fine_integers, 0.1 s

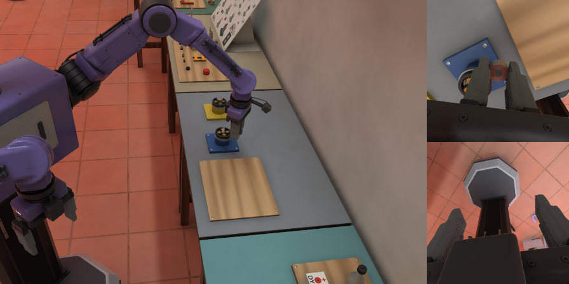R 342 -105 244, 0 0 -100, 0 -100 0, 94. L 420 583 92, 1 0 -100, 8 -100 0, 24. Camera 863 -379 956, -37 66 -65, 84 53 7
34232,-10548,24428,31409,-5,-13,9400,41958,58320,9220,31389,1259,135,2384

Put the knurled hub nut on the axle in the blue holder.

34254,-10574,24429,31415,-18,0,9400,37000,60200,9662,31283,2506,13,1398
